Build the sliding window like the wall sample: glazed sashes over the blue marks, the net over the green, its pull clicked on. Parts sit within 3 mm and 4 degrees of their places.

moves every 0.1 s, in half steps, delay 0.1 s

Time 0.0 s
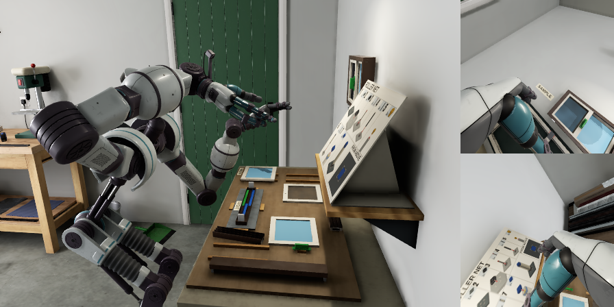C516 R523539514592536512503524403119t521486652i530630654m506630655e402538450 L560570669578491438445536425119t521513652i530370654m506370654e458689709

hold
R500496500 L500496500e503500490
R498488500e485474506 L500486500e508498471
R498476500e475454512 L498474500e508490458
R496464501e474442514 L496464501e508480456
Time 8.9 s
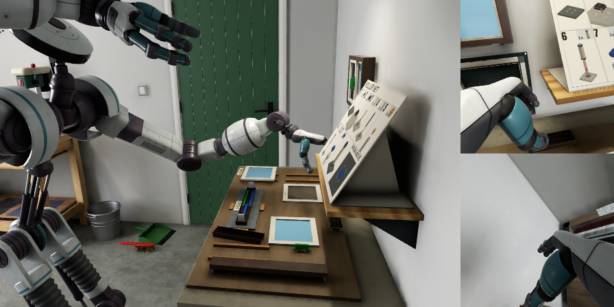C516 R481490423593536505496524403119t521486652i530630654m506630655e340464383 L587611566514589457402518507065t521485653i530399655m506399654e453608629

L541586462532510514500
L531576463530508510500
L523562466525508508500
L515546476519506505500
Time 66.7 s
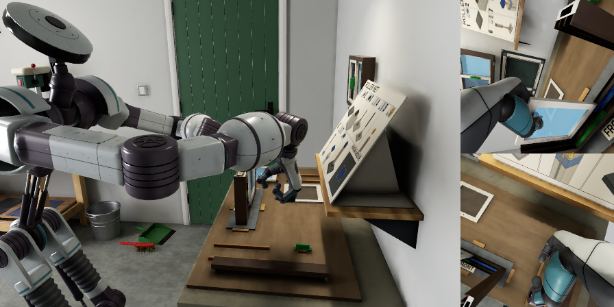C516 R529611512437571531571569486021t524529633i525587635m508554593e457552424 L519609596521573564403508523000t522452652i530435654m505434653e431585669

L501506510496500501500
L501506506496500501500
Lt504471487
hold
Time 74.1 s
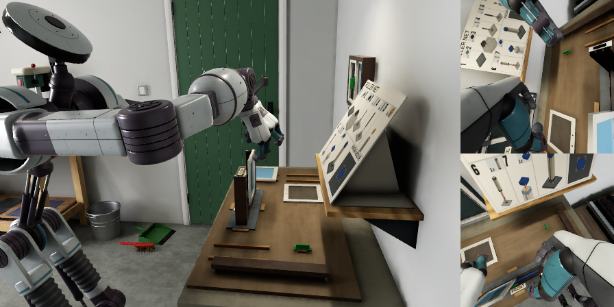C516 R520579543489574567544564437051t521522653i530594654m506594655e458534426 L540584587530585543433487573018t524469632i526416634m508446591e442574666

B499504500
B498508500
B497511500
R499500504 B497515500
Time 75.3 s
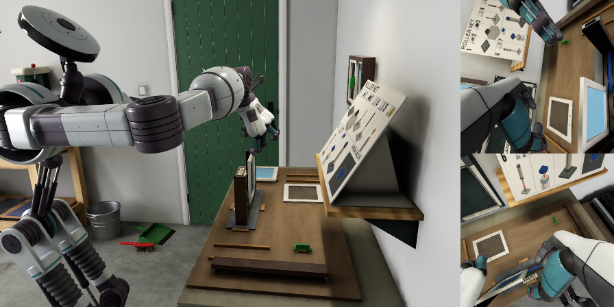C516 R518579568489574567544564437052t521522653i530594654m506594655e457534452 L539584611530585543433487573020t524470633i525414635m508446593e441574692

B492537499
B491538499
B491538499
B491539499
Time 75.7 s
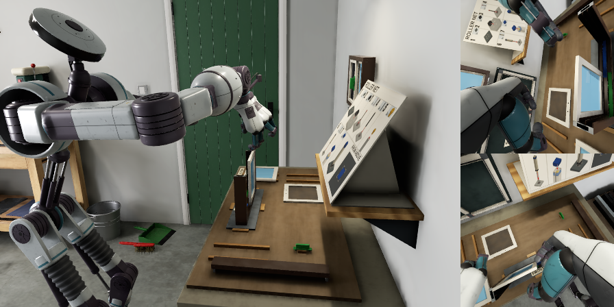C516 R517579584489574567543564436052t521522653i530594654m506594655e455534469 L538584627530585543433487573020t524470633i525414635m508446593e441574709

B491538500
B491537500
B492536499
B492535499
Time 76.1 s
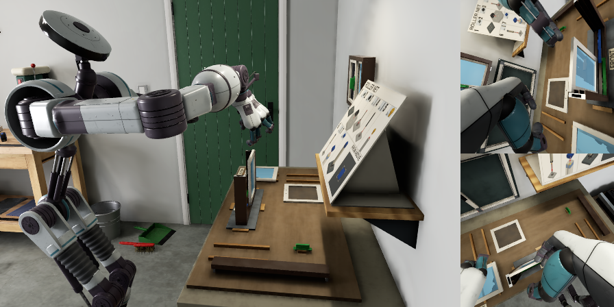C516 R516579601489574567543564436052t521522653i530594654m506594655e454534485 L537584644530585543433487574020t524470633i525414635m508446593e440574726

B493533499
B493531499
B493528499
B494525500
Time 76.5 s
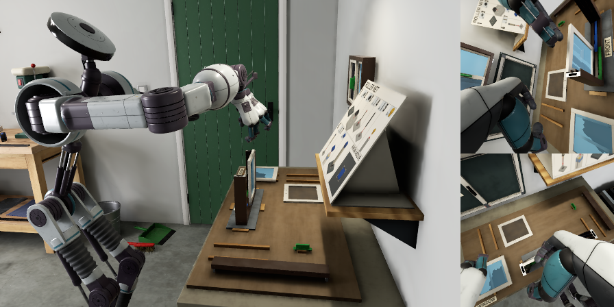C516 R516579615489574567543564436052t521522653i530594654m506594655e453534499 L537584658531585543434487574020t524470633i525414635m508446593e440574739

B495523500
B496520500
B496516500
B497512500
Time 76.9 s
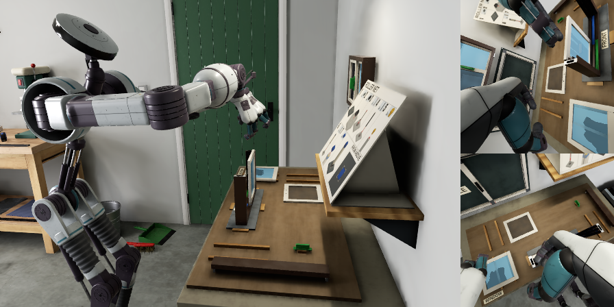C516 R515579624489574567543564436052t521522653i530594654m506594655e453534508 L536584668531585543434487574020t524470633i525414635m508446593e439574748

B498508499
B499504499
hold
hold
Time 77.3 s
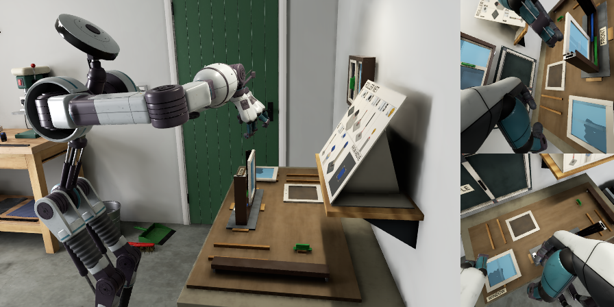C516 R515579627489574567543564436052t521522653i530594654m506594655e453534510 L536584671531585542434487574020t524470633i525414635m508446593e439574750

hold
hold
hold
R498498512500506498500 L503502506498504502500
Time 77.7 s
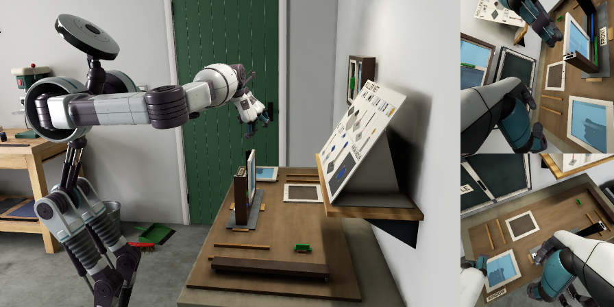C516 R515579627489574567543564436052t521522653i530594654m506594655e453534510 L536584670531585543434487574020t524470633i525414635m508446593e439574750

R497498525501514496500 L507504509499508504500
R495498539501522496500 L512506512497514508500
R495500547501528494500 L514510512495518511500
R494502545503532492500 L513516506493520511500
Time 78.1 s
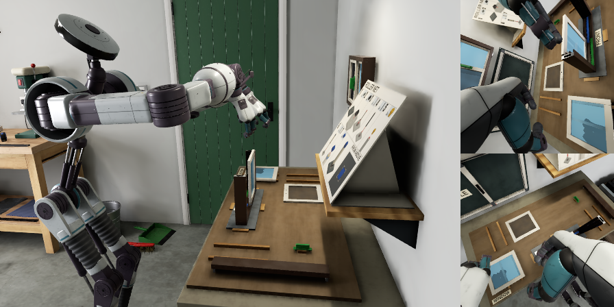C516 R515578634502573568535563431052t521522653i530594654m506594655e455533515 L538586672530588538442485580020t524470633i525414635m508446593e439573751

R491508538503534492500 L512522496492522513500
R490514530503536493500 L512528486492524513500
R490518530505536493500 L512534482492524513500
R490526528507534493500 L509546480492526515500
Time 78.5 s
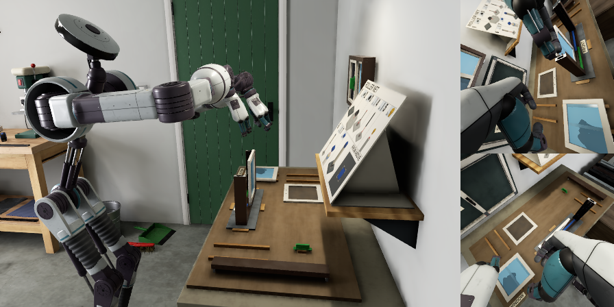C516 R514580641522571567521563426052t521522653i530594654m506594655e457533522 L540591670527592529456485589020t524470633i525414635m508446593e440575749

R490532528507534491500 L509552480492528517500
R490540528507534493500 L509560479492528517500
R488544526507534495500 L508568475492530517500
R487548522509532495500 L506576475493530519500
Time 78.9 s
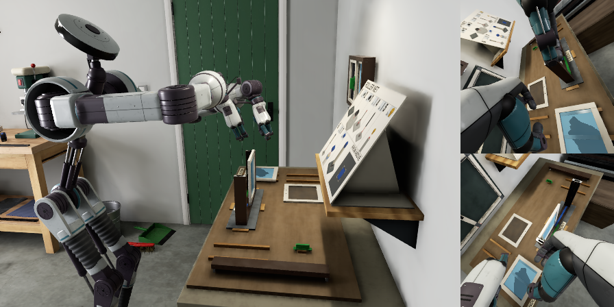C516 R513589648545565561504567426052t521522653i530594654m506594655e459537529 L542605664519597518481486597020t524470633i525414635m508446593e444581743

R487550520510530497500 L506578473493530519500
R488550518510528499500 L508580471492530517500
R488548516510524499500 L508578473494528517500
R488544512508520499500 L506570475496524517500
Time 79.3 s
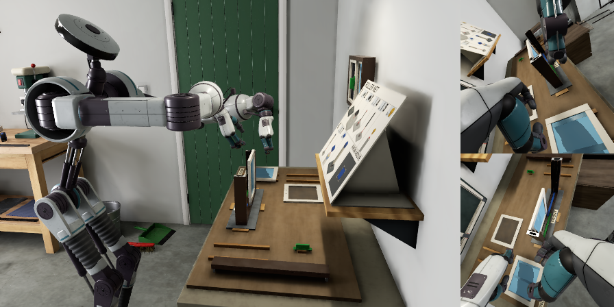C516 R510599651558560555490572432052t521522653i530594654m506594655e461546534 L543623658509599509506490599020t524470633i525414635m508446593e449588732

R489536508506516499500 L507558479498520512500e526512458
R493526505504512499500 L506542485499514508500
R495518505502506500500e501508508 L503528492499510506500
R497508505502504500500e501500504 L499514494
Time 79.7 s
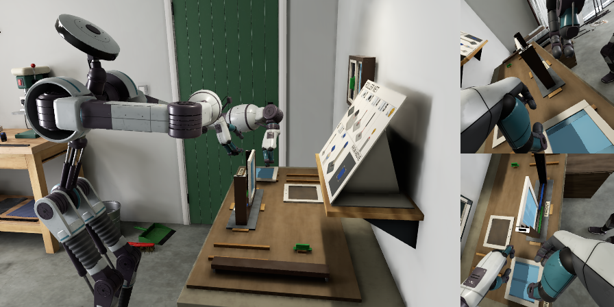C516 R509605652564558551484575435052t521522653i530594654m506594655e461550537 L544632655502600507517493598020t524470633i525414635m508446593e454590725

R498504502 L500506498
L500502500
hold
hold
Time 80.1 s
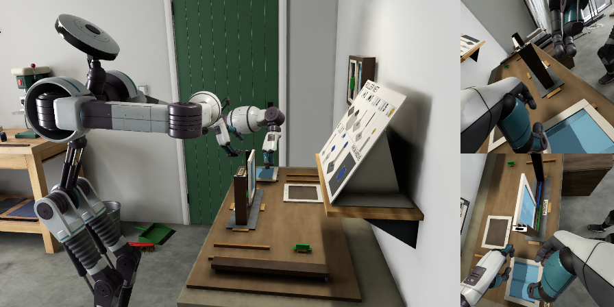C516 R509606653564557551484575436052t521522653i530594654m506594655e461550537 L544634654502600507519493598020t524470633i525414635m508446593e454590724

hold
L502516500
L504532501
L506544501
L506544501
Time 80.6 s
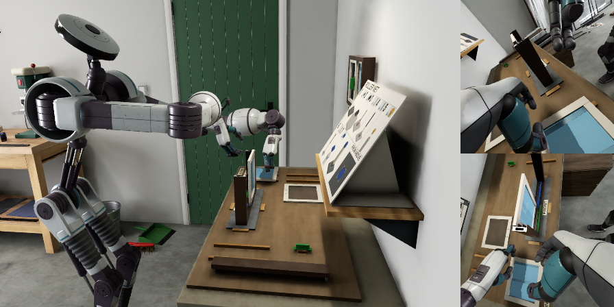C516 R509606653564557551484575436052t521522653i530594654m506594655e461550537 L545641654501600507519493598020t524470633i525414635m508446593e454593723

L504542499
L502536502
L500530502
L501526504
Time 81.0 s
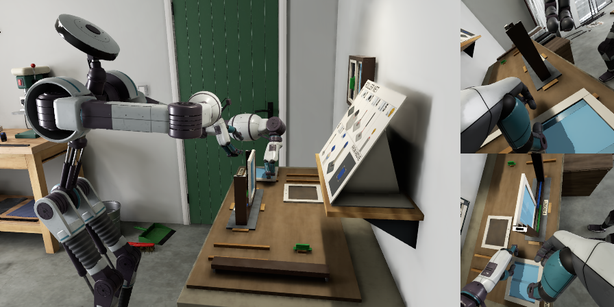C516 R509606653564557551484575436052t521522653i530594654m506594655e461550537 L545648654501600507519493598020t524470633i525414635m508446593e453595721

L500516502
L500506500
hold
hold
hold
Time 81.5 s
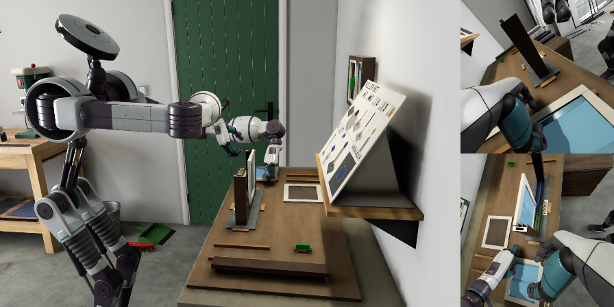C516 R509606653564557551484575436052t521522653i530594654m506594655e461550537 L545650655502600507519493598020t524470633i525414635m508446593e453596721

hold
L500504500
L500508500
L500510500
L500510500
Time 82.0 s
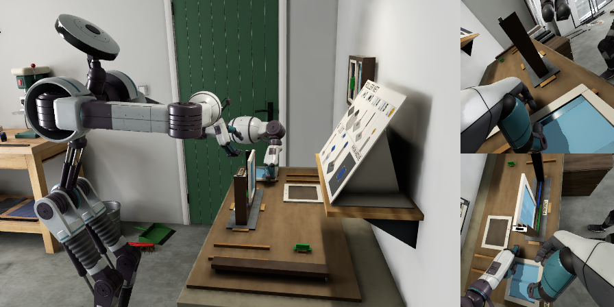C516 R509606653564557551484575436052t521522653i530594654m506594655e461550537 L545651655501600507519493598020t524470633i525414635m508446593e453597721

L500510500
L500500500
hold
hold
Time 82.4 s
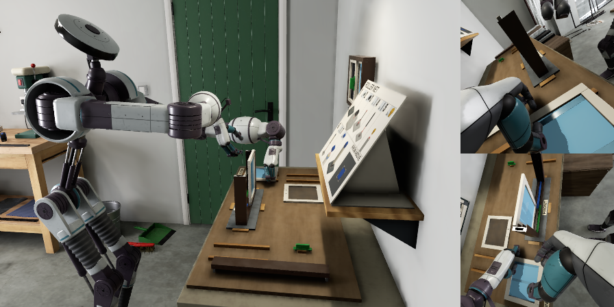C516 R509606653564557551484575436052t521522653i530594654m506594655e461550537 L545652655502600507519493598020t524470633i525414635m508446593e453597721

hold
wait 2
L500500498t500497501i500503500
Lt500495500i500505500
Li500505500
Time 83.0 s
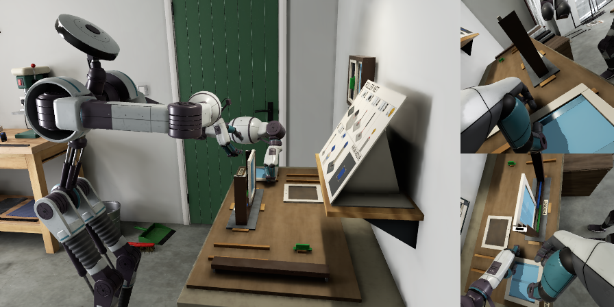C516 R509606653564557551484575436052t521522653i530594654m506594655e461550537 L545651655502600507519493598017t524468633i525416635m508446593e453597721

Li500505500
Li501505500
Lt500499500i501505500
Lt500498500i501505500
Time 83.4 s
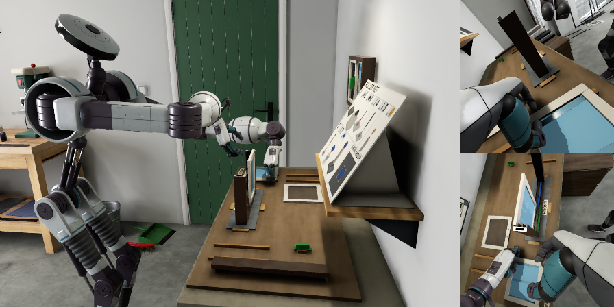C516 R509606653564557551484575436052t521522653i530594654m506594655e461550537 L545651655502600507519493598010t524465633i526422635m508446593e453597721

Lt500497500i500505500
Lt500496501i500501500
Lt500496500
Lt500496500
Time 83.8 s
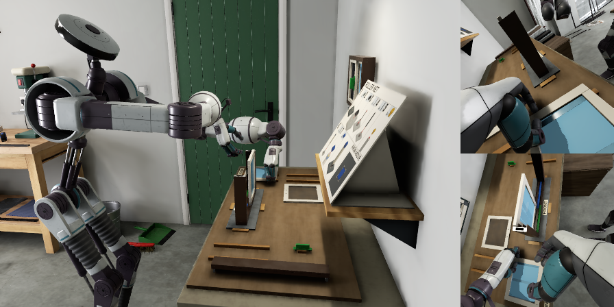C516 R509606653564557551484575436052t521522653i530594654m506594655e461550537 L545651655502600507519493598005t524461633i527425636m508446593e453597721

Lt500496500
Lt500499499i500503498m500500499
Lt501497498i501507497m500500496
Lt501494497i502510496
Lm500500496
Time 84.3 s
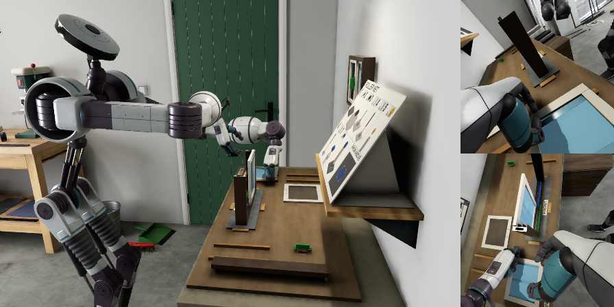C516 R509606653564557551484575436052t521522653i530594654m506594655e461550537 L545651655502600507519493598005t524460633i527425635m509446591e453597721

Lt501492497m500500496
Lm500500496
Lm500500496
hold
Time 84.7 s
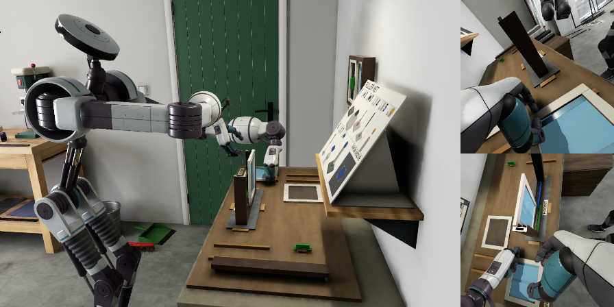C516 R509606653564557551484575436052t521522653i530594654m506594655e461550537 L545651655502600507518493598005t524461633i527426636m509446586e453597721

Lm500500496
L500500500498500500500
L502496500492500501500m500500496
R502502502 L502490502488500504500
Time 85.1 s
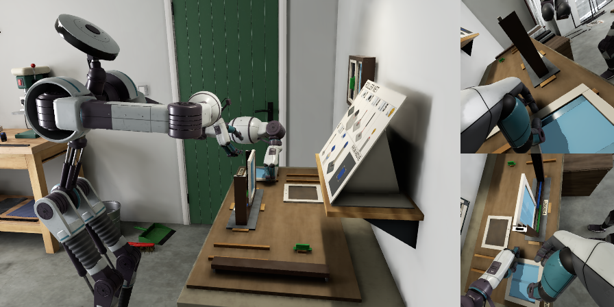C516 R509606653564557551484575436052t521522653i530594654m506594655e461550537 L545651655501600506518494598005t524461633i527426636m509446581e452597721

R505504503 L501486504484500504500m500499498
R507506505 L501480506480500503500
R509508507 L501472508476500503500
R513510508 L504464512475500506500
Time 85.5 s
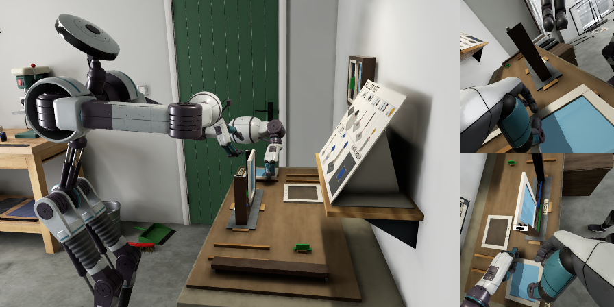C516 R510607654564557551484575436052t521522653i530594654m506594655e461551538 L545647655499600493518507598005t524461633i527426636m509445579e451598722

R516514510 L504460516475500506500
R518516512 L505458518473500506500
R520516513 L503458520473500506500
R522518515 L503460522473500506500
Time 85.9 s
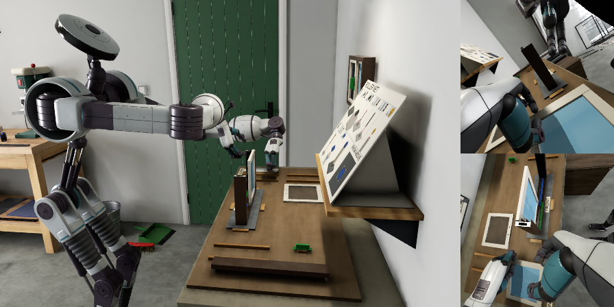C516 R514610656564557551484575436052t521522653i530594654m506594655e462553541 L546638657495596473517528595005t524461633i527426636m509445579e451598722

R523520517 L505462523473500506500
R523520517 L505466523475500506500
R523520517500498500500 L505468523477500505500
R520518515 L503472522478500503500
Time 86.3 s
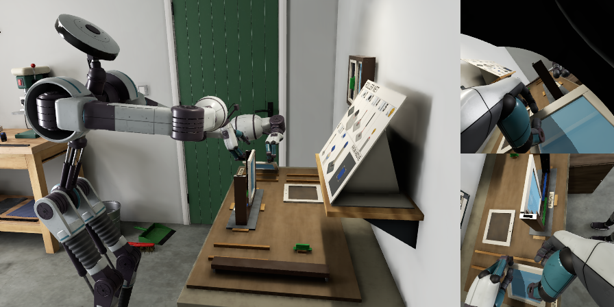C516 R519614660564558551484575436052t521522653i530594654m506594655e462555546 L547630662491589454516546587005t524461633i527426636m509445579e451598721

R518514510 L502480516484500502500
R511508507 L501488510490500503500
R505504503
L500498502498500500500
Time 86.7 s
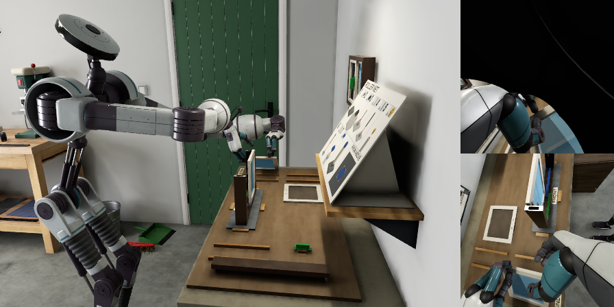C516 R522617662564558551484575436052t521522653i530594654m506594655e462556548 L547626664490583445515556582005t524461633i527426636m509445579e452598721

hold
hold
R509514505500502500500
R518528510502504498500
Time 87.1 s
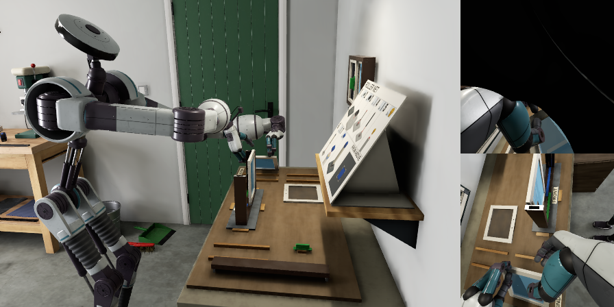C516 R522617662564557551484575436052t521522653i530594654m506594655e462557549 L547626664490583445515556581005t524461633i527426636m509445579e452598721

R525534517502504498500e497538523
R529530520e494550529 Le501494504
R531530522e495540533
R530526524e497522535
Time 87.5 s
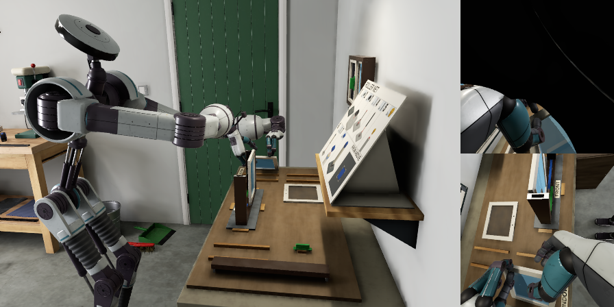C516 R529625666565557550483575436052t521522653i530594654m506594655e461565555 L547625664490583445515556581005t524461633i527426636m509445579e452598721

R525524521
R521516517
R511510508
R503504504
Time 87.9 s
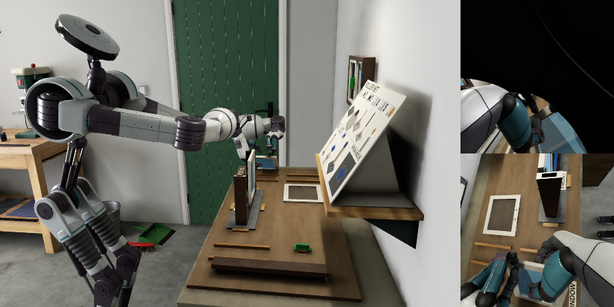C516 R533629669565557550484575436052t521522653i530594654m506594655e461567560 L547626664490583445515556581005t524461633i527426636m509445579e452598721

R500500500
hold
Rt500502500i500499500m500498500
Rt500505500i500495500m500494500
Rt500505500
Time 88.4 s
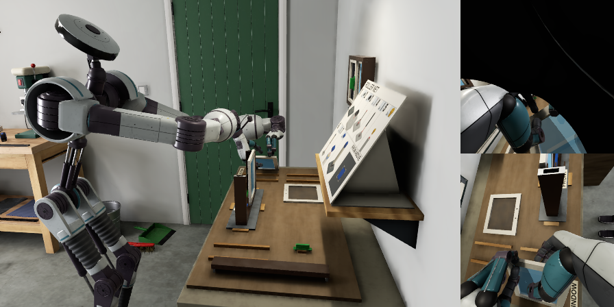C516 R533629670565556550484575436049t521523653i530592654m506592655e461567560 L547626664490583445515556581005t524461633i527426636m509445579e452598721

Rt500505500i500495500m500494500
Rt500504500i500496500m500494500
Rt500504500i500496500m500494500
Rt500504500i500496500m500494500
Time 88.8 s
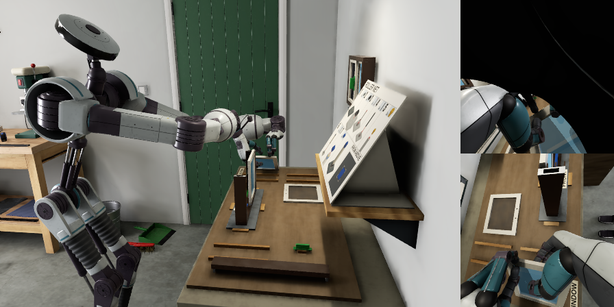C516 R533629669565556550484575436036t522529653i530586654m506584655e461567560 L547626664490583445515556581005t524461633i527426636m509445579e452598721

Rt500504500i500496500m500494500
Rt500504500i500496500m500494500
Rt500505500i500496500m500494500
Rt500505500i500496500m500494500
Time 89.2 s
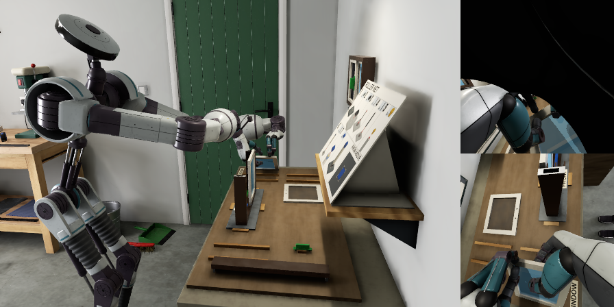C516 R533629669565556550484575436026t522533653i530581654m506577655e461567560 L547626664490583445515556581005t524461633i527426636m509445579e452598721

Rt500505500i500496500m500494500
Rt500505500i500495500m500494500
Rt500505500i500495500m500494499
Rt500505500i500495500m500494499
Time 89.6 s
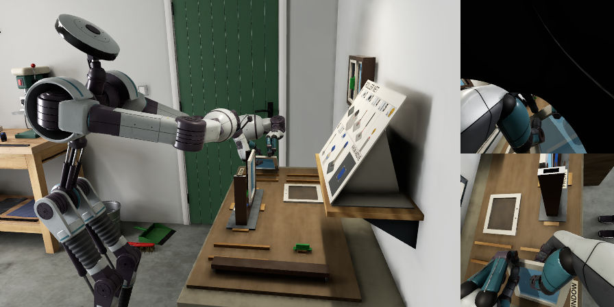C516 R533629669565556550484575436012t522540653i530575655m506570655e461567560 L547626664490583445515556581005t524461633i527426636m509445579e452598721

Rt499505500i500495500m500499499
Rt499505500i500495500
Rt500505500i500495500
Rt500505500i500495500
